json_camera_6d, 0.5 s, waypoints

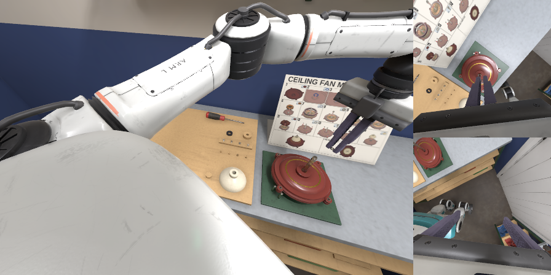R 401 238 -95, 0 70 72, 65 54 -53, 128. L 355 23 421, 0 69 72, 49 63 -61, 9. Base. Head 49 46. Camera 528, 0 -70 -72
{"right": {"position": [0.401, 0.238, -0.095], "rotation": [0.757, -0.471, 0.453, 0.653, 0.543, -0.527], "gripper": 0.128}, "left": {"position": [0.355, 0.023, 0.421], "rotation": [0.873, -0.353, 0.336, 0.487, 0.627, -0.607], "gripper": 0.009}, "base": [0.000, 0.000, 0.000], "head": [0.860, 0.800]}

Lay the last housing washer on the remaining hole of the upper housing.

{"right": {"position": [0.402, 0.237, -0.094], "rotation": [0.757, -0.468, 0.456, 0.653, 0.543, -0.527], "gripper": 0.128}, "left": {"position": [0.356, 0.023, 0.423], "rotation": [0.873, -0.351, 0.339, 0.488, 0.626, -0.608], "gripper": 0.006}, "base": [0.082, 0.000, 0.000], "head": [0.858, 0.801]}
